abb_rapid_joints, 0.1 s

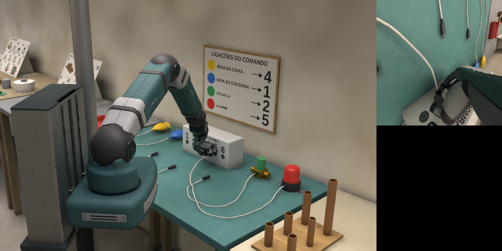R joints -73 59 79 7 -86, 292 659 45, 70 24 -67, -65 61 -46, 2, tips 19 35 105, 19 58 108, 7 45 63. Torso joints 653. Base. Camera 362 -1034 757, -10 94 -32, 99 10 0
MoveAbsJ [-73.2,58.6,78.6,7.4,-86.1], vmax, fine, tool0;
g_MoveTo 1.6;
Set_thumb [19.2,34.7,105.5];
Set_index [18.5,57.8,108.1];
Set_middle [6.6,44.8,62.8];
Set_torso [653.2];
Set_base [0.0,0.0,0.0];

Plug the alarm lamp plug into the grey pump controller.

MoveAbsJ [-73.3,58.3,79.1,6.8,-85.8], vmax, fine, tool0;
g_MoveTo 0.0;
Set_thumb [19.9,53.9,94.3];
Set_index [22.9,37.9,94.4];
Set_middle [6.6,44.5,63.2];
